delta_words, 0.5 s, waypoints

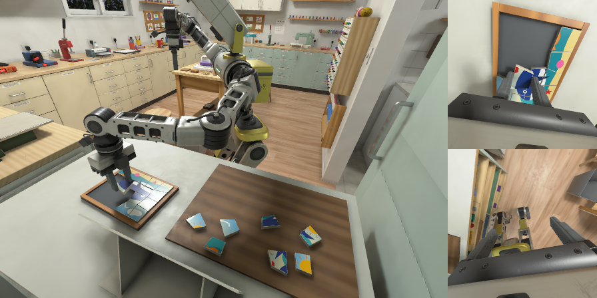R -235 214 1076, 0 100 0, -22 0 98, 110. L -302 445 465, 1 100 -1, 50 1 87, 37. Base. Camera 510, 2 55 83, 100 -4 0

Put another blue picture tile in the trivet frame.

R near 1 tipaway 0 L right 2 down 4 near 2 tipaway 0 close 6 B500500501
